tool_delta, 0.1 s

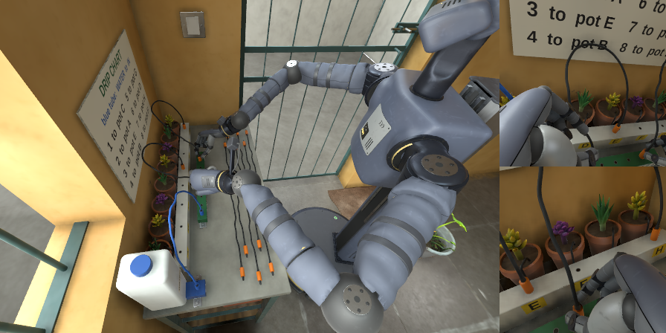R -169 683 658, -35 76 -55, -84 0 54, 6, tips 19 32 124, 15 63 126, 7 44 65, -10 42 58, -22 41 52. L -119 555 459, -17 65 74, 98 0 22, 9, tips 15 -30 125, 15 -65 126, 6 -44 75, -10 -40 66, -21 -39 60. Base. Camera 751, 4 75 66, 100 -6 0

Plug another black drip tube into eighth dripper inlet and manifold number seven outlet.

R501500498499497500501t497499501i500499500m500500505r500500504l500500504 L500500500500500500501t500500500i500500500m500500500r500500500l500500500 B500500500
